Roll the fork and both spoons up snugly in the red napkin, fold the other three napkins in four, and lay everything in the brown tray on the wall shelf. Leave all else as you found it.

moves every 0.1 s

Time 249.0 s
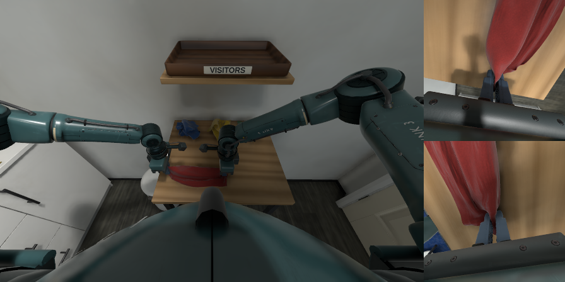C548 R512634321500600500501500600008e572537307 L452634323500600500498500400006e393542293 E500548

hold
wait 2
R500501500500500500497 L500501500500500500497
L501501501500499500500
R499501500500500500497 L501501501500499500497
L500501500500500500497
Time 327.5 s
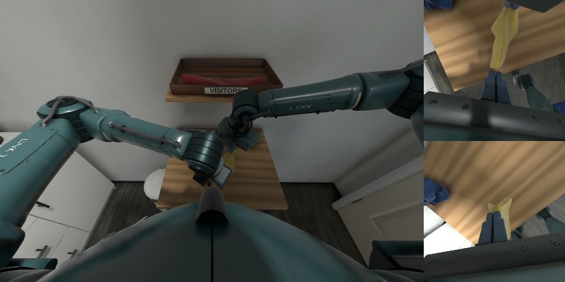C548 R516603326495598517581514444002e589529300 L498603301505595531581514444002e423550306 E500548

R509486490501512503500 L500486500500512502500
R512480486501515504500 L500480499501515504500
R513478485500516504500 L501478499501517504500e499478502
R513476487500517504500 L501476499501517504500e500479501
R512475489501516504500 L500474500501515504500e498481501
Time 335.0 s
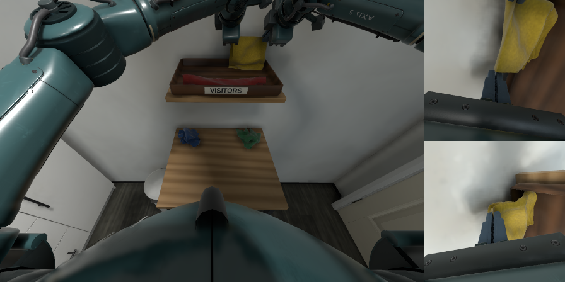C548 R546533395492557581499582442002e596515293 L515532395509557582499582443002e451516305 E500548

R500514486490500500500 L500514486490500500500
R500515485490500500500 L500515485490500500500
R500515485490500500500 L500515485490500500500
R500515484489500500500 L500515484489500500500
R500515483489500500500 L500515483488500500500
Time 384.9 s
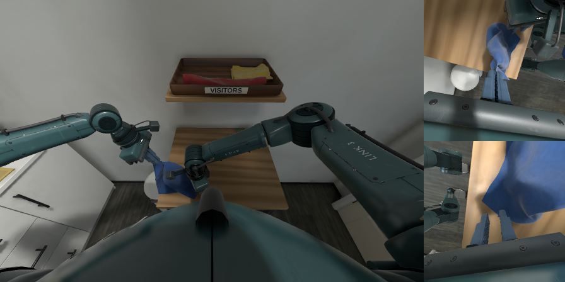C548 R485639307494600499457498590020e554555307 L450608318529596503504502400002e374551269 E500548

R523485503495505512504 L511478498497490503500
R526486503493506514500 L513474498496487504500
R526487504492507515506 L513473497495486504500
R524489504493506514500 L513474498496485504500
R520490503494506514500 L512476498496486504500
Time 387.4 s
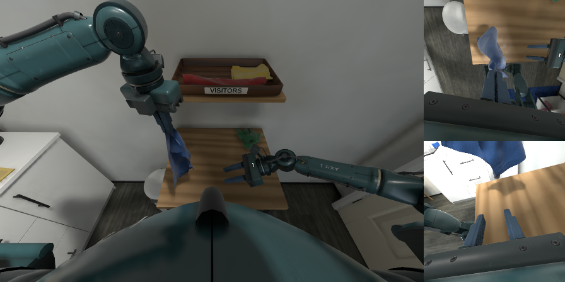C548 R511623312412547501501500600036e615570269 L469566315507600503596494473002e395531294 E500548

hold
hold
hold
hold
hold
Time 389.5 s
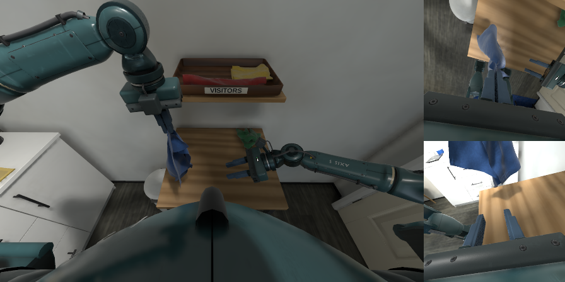C548 R512614312410544501501500600036e617567267 L470566315506600502599494510002e395530295 E500548

R502485501500500501500e504491500 L499500500499481500500
R502486500500500502500e504492499 L499500500498481500500
R502489500e503495498 L500500500498482500500
R501491501 L501500500499483500500
R499492500 L501500500499484500500
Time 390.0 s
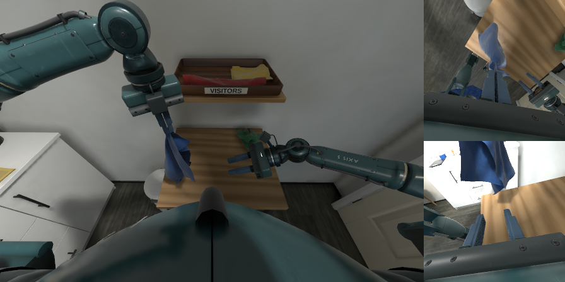C548 R513607312409543501501500600036e619564266 L470567315505600502591495542002e395529295 E500548

R498493500500500501500 L500500500499484500500
R497494501 L500500501498483501500
R495495501 L500500500498482501500
R493494501 L500500500499482500500e500495499
R492494500500500501500 L499500500499482500500
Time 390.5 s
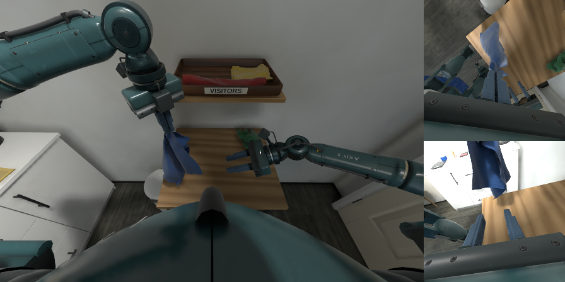C548 R511604312409542501501500600036e618563268 L470567315504600501573496568002e396528295 E500548

R492495500 L499500500499483500500
R492496501 L500500500499483500500
R492496501 L500500500499484501500
R492496500 L500499500499485501500
R493497500 L500500501499487500500
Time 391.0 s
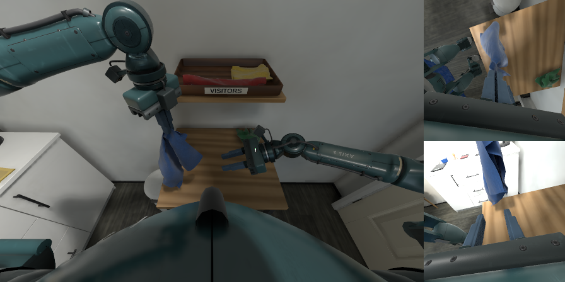C548 R507602312409541501501500600036e617563270 L470567315503600501549498587002e396527295 E500548

R494497501 L500500501499489500500
R494497501 L500500500499490500500
R496498501500500501500 L500500500499493500500
R498499500 L500500500500496500500
L500500500
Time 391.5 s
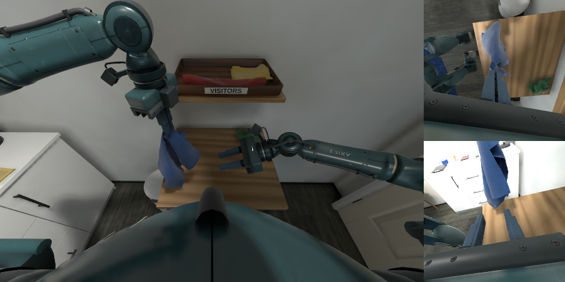C548 R505601313408540501501500600036e616563272 L470567316503600500535499593002e396527295 E500548

hold
hold
hold
hold
hold
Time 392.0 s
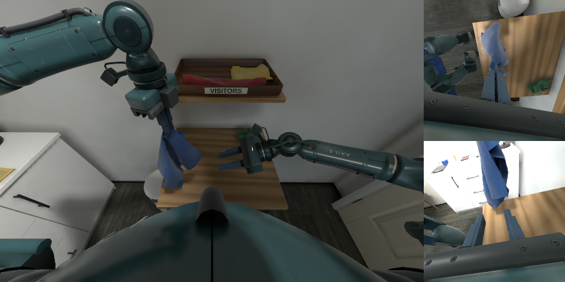C548 R504601313408540501501500600036e616563272 L470567316503600500535499594002e396526295 E500548

hold
hold
hold
hold
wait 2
R498500500 L500500500500503500500
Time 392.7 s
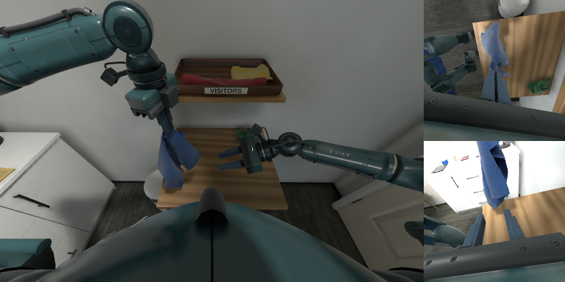C548 R504601313408540501501500600036e616563272 L470567316503600500536499593002e396526295 E500548

R497499500 L500500501500506500500
R496499500 L500500502500508500500
R495499499 L500500502500510500500
R495499499 L500500502500511500500
R495499499 L500500503501511500500
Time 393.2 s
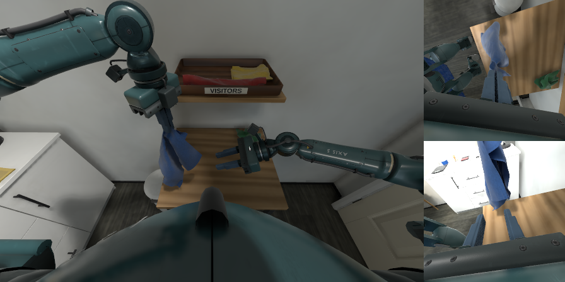C548 R502600313408540501501500600036e615563273 L469567316503600499551499586002e397527295 E500548

R494500499 L500500503501512500500
R494499499 L500500503501513500500
R494499500 L500500503501513500500
R494499500500500500503 L500500502500512500500
R494499500 L500500502500513500500e501497500
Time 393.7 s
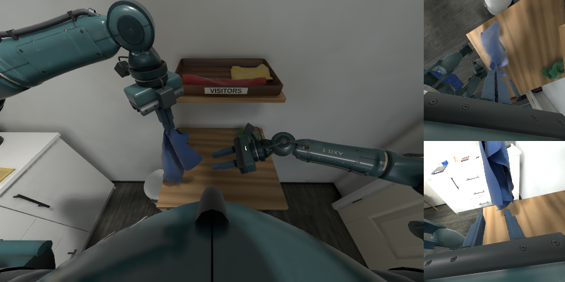C548 R499600312408540501501500600039e613563275 L469567318503600500569498572002e397528296 E500548

R494499499 L500500503500513500500
R494499499 L500499503501512500500
R495499499 L500500502501512500500
R495499500 L500500502501511500500
R495499500 L500500502500510500500
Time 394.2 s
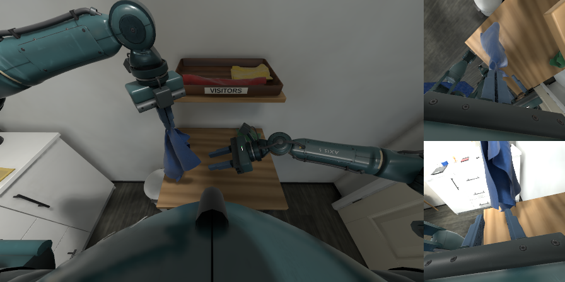C548 R496599312408540501501500600039e612563277 L469567319503600500583498556002e398528296 E500548

R496499500 L500500502500509500500
R497499499 L500500502500508500500
R497499499 L500500501500507500500
R497500500 L500500501500505500500
L500500501500503500500
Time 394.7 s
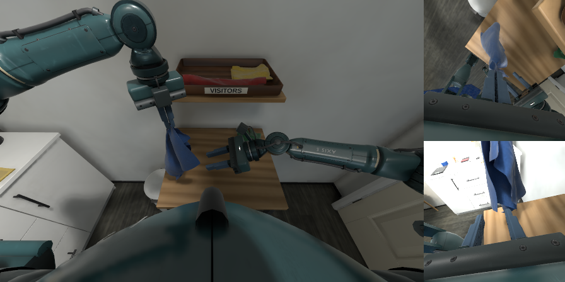C548 R494599312408540501501500600039e611563279 L470567320503600499589498545002e398528296 E500548

R500500500
hold
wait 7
R495502500
R489505500500500500497
R485507500
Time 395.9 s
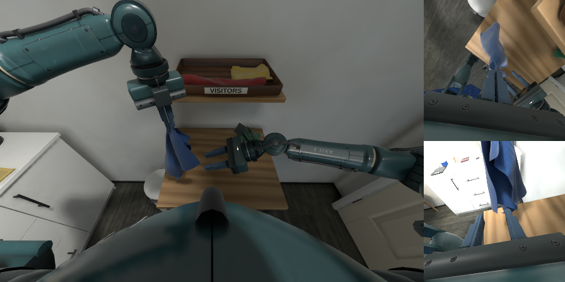C548 R492600312408540501501500600036e609563280 L470566320503600499590498545002e398528296 E500548

R484507501
R484507500
R485507500
R488505500
R492503500500500500497
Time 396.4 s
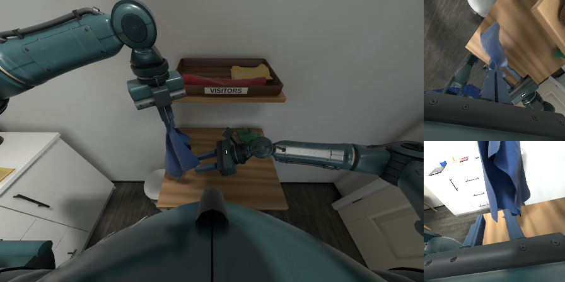C548 R485603312409540501501501600036e603565285 L470567320503600499590498545002e398528296 E500548

R496502501
R499501500
hold
hold
hold
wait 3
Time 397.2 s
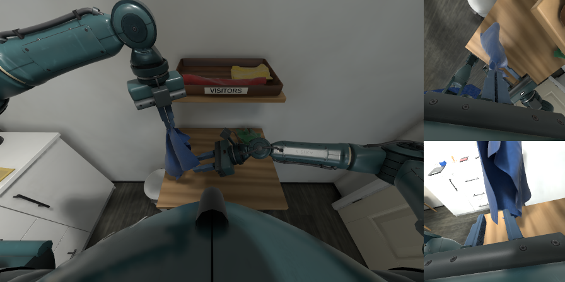C548 R484604312409540501501500600033e602565286 L470567320503600499590498545002e398528296 E500548

R500500500500500500493
hold
R500500500500500500493
hold
R500500500500500500493
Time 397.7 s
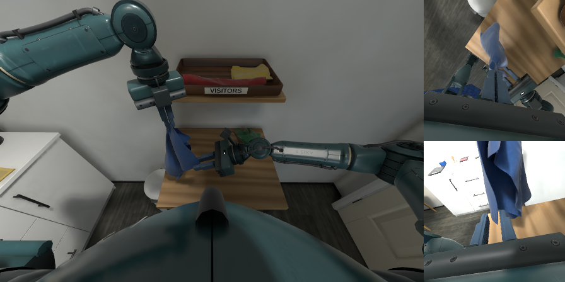C548 R484604312409540501501500600016e602565286 L470567320503600499590498545002e398528296 E500548

hold
R500500500500500500495
hold
R500500500500500500497
hold
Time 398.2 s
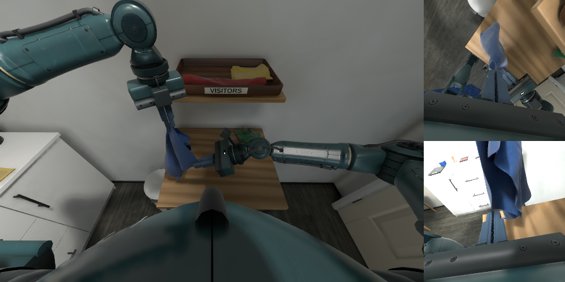C548 R484604312409540501501500600001e602565286 L470567320503600499590498545002e398528296 E500548

hold
hold
R500500500500500500497
hold
hold
R500500500500500500504
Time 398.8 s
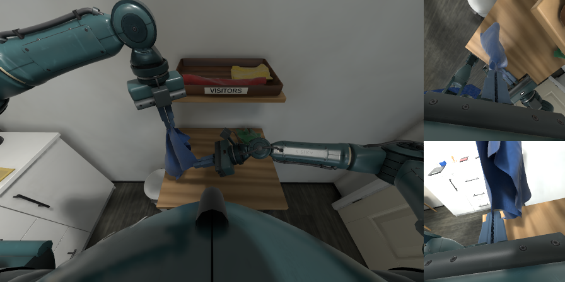C548 R484604312409540501501500600001e602565286 L470567320503600499590498545002e398528296 E500548

hold
hold
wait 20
R507491500500500498500e506485502 L497500499500496498500
R515482500500500496500 L495501497500492497500
R521475500500500495500 L492501496499488496500
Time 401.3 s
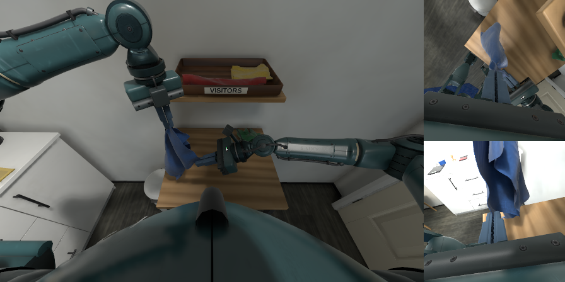C548 R487600312410543501501500600001e605560286 L468567320505600500587496549002e396529295 E500548

R523473500500500494500 L492501496498487495500
R524470500500500494500 L492501496498486495500
R522470500500499493500 L492501495498485495500
R518470500500499493500 L494501495498485495500
R514470500500500493500 L495502496498485495500
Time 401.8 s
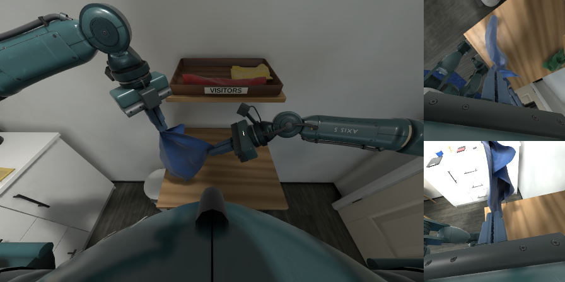C548 R498585312415553501501500600001e613545282 L464567317514599499571491570002e389531289 E500548

R509472500500500493500 L498504496497486493500
R505473501500500493500 L501505496496487490500
R503473500500500492500e495473504 L503507496496487488500
R503472500500500492500 L504509497496487488500
R502474500500500492500 L505510496495487488500
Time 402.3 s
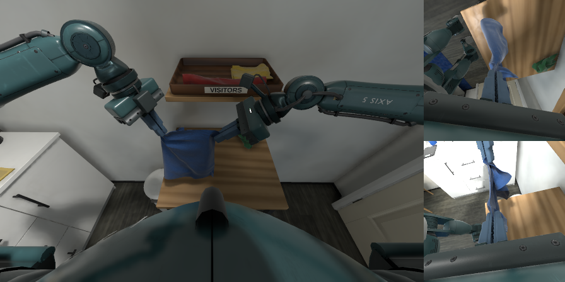C548 R501570312423564501501500600001e613532282 L465570315532595498549485586002e382536283 E500548

R502475501499500492500 L507510496495487488500
R501477501500500492500 L507510497496488488500
R500479501500500493500 L507509498496489488500
R499483500500500494500 L508509498495490488500e490506486
R498484500500500494500 L510509498494491488500
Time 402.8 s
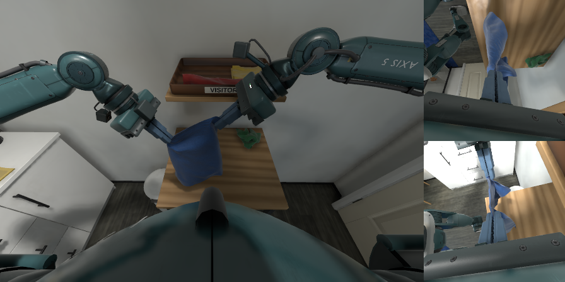C548 R502559312433574501501500600001e608522285 L469575314552585499526485595002e376541276 E500548

R497484500500500494500 L512509499493492487500
R495484500500500494500 L514510499493492487500
R494486501500500494500 L515509499494493487500
R493487500500500495500 L515509499495493488500
R493488500500500496500 L513508499495494489500
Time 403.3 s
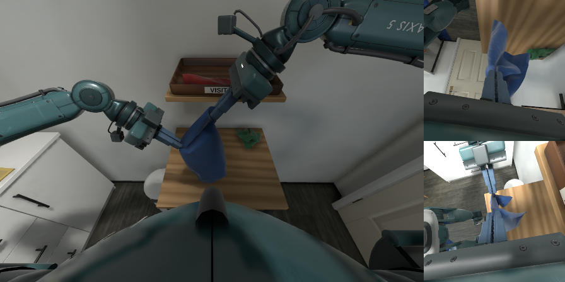C548 R499551312441581500501500600001e602515288 L476580313571570498510492599002e374547272 E500548

R494490500500500496500 L512507499495495491500
R496492500500500497500 L509505499497496493500
R497494500 L506504499498497496500
R499496500500500500500
L501502500
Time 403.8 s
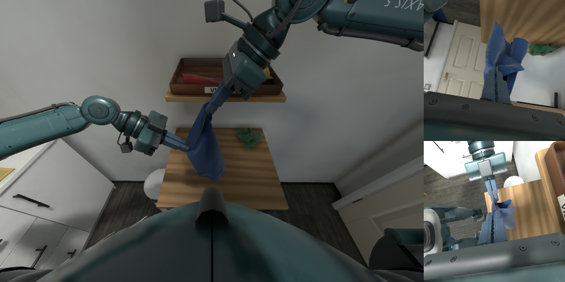C548 R497548312445584500501501600001e598511290 L481582312579562499503497600002e374550271 E500548

hold
hold
hold
hold
hold
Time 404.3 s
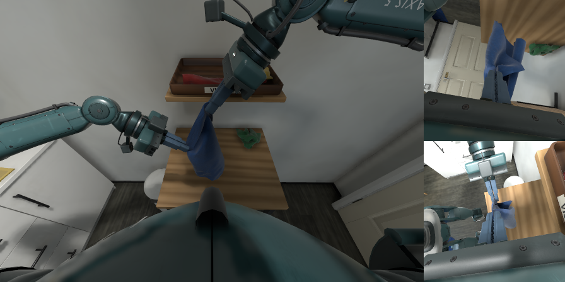C548 R497548312445584500501501600001e598511289 L481582312579562499503497600002e374550271 E500548

L499501500500500500524
hold
hold
R500501500
hold
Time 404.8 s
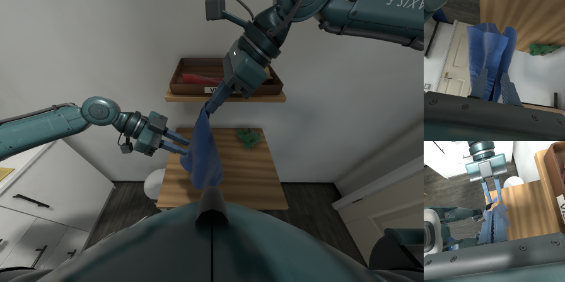C548 R497547312445583500501500600001e598511289 L481582312579561499503498600026e374550271 E500548

hold
L498500500500500500505
L494502500
L487504500499500498509
R500500500 L480506500499499496500
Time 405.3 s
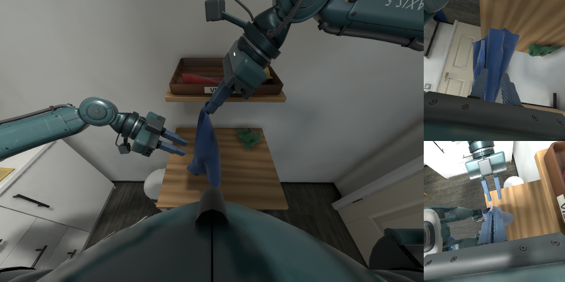C548 R497548312445584500501500600001e598511289 L478583312579561499503498600026e373550268 E500548

L476508500499499495514
L477510500499499495500
L480513501499499496500
L484518500499499495500
L486523500499500495500
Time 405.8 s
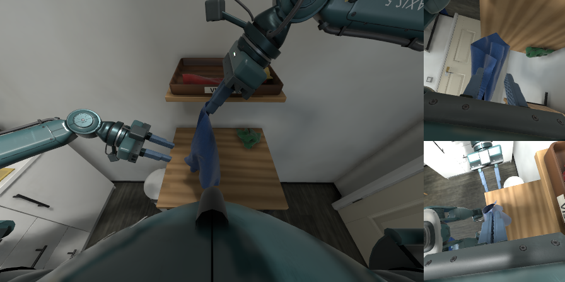C548 R497548312445584500501501600001e598511289 L467589312585553499501500600040e369551258 E500548

L487528500500500495500
L489532501500500494500
L490533500500500494500
L492529500500500496500
L494522500500500497500
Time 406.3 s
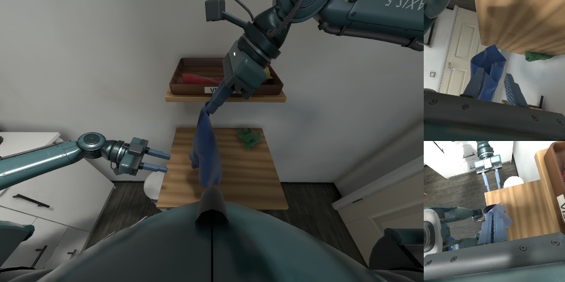C548 R497548312445584500501501600001e598511289 L461605312590544499501500600040e369557255 E500548

L497513500
L499506500
hold
hold
hold
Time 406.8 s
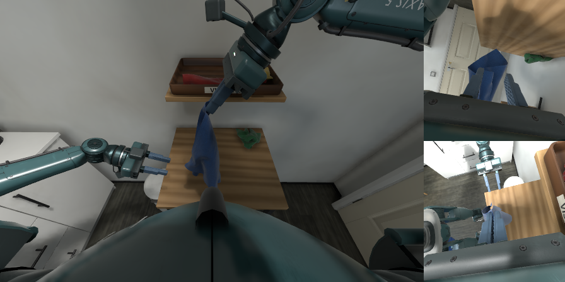C548 R497548312445584500501500600001e598511289 L461609312590543499501500600040e369559255 E500548

hold
hold
hold
hold
hold
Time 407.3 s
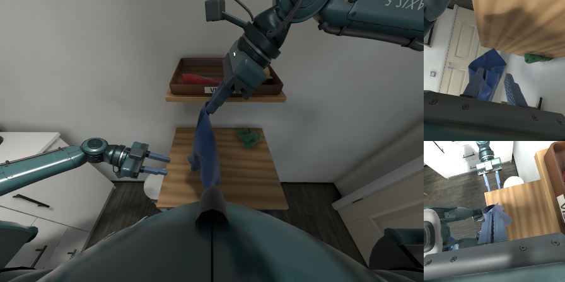C548 R497548312445584500501500600001e598511289 L461609312590543499501500600040e369559255 E500548

hold
hold
hold
hold
hold
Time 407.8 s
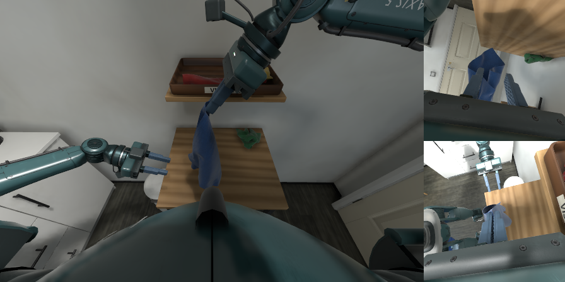C548 R497548312445584500501500600001e598511289 L461609312590543499501500600040e369559255 E500548

hold
hold
hold
hold
hold
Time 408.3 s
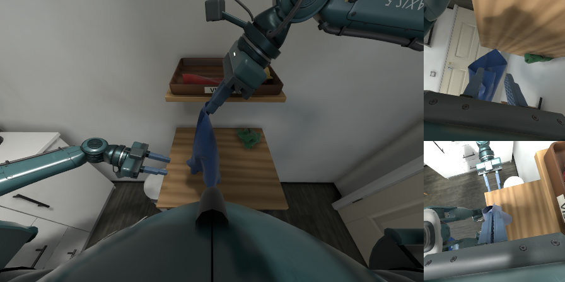C548 R497548312445584500501500600001e598511289 L461609312590543499501500600040e369559255 E500548

hold
hold
hold
hold
hold
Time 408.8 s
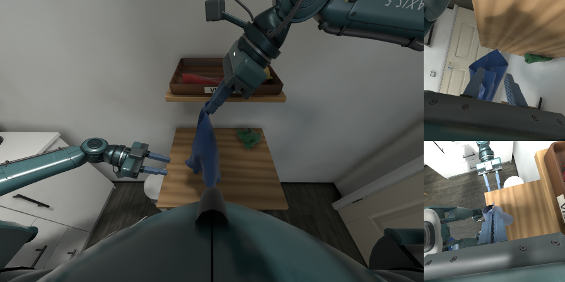C548 R497548312445584500501500600001e598511289 L461609312590543499501500600040e369559255 E500548

hold
hold
hold
hold
hold
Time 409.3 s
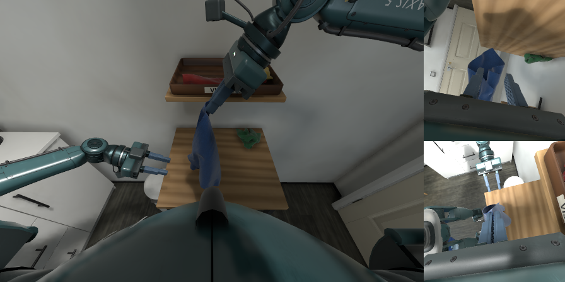C548 R497548312445584500501500600001e598511289 L461609312590543499501500600040e369559255 E500548

hold
hold
hold
hold
hold
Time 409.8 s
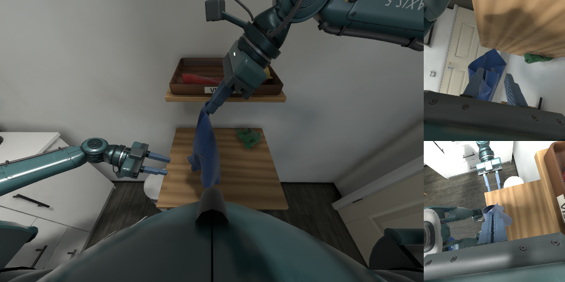C548 R497548312445584500501500600001e598511289 L461609312590543499501500600040e369559255 E500548

hold
hold
hold
hold
hold
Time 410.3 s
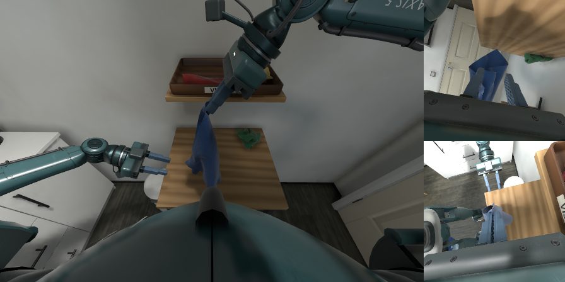C548 R497548312445584500501500600001e598511289 L461609312590543499501500600040e369559255 E500548

hold
hold
hold
hold
hold
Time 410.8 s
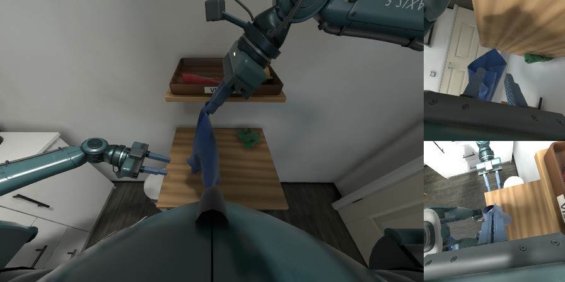C548 R497548312445584500501500600001e598511289 L461609312590543499501500600040e369559255 E500548

hold
hold
hold
hold
hold
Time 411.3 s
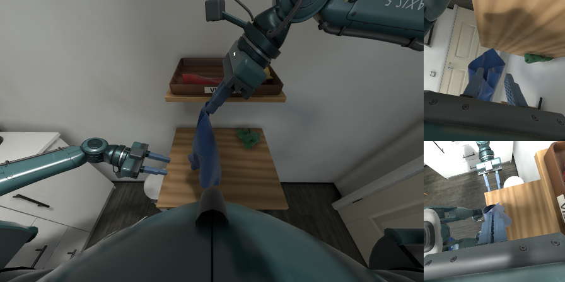C548 R497548312445584500501500600001e598511289 L461609312590543499501500600040e369559255 E500548

hold
L502496502500504499500
L504492504500510499500
L506489506500514499500
L506487507500516499500e513504526
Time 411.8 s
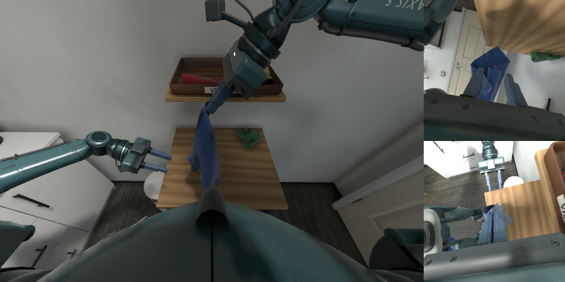C548 R497548312445584500501500600001e598511289 L462606314590542488513500599040e372561260 E500548

L507486507500517499500
L507486507500518499500
L508486507500518499500
L508486508500517499500
L509488506499516499500
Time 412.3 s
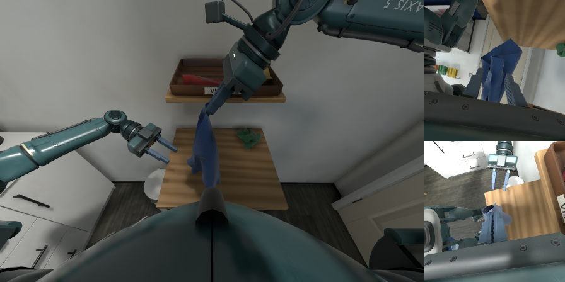C548 R497548312445584500501501600001e598511289 L466599318582540460543500590040e381563276 E500548

L509490505499514499500
L509493504500511499500
L510495502500509500500
L511498499500506500500
L513501495500504500497
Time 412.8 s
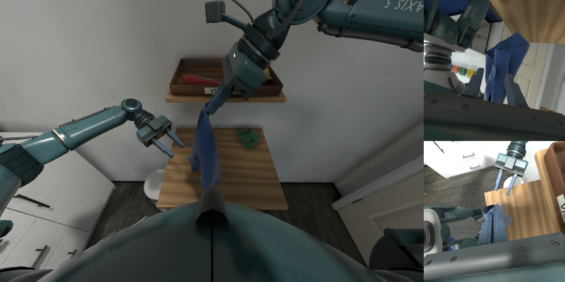C548 R497548312445584500501500600001e598511289 L471595319573539444560501580040e391564286 E500548

L514503491500503500500
L516504488500503500500
L515505487500503500500
L514505487e502501502
L511504490500501500500
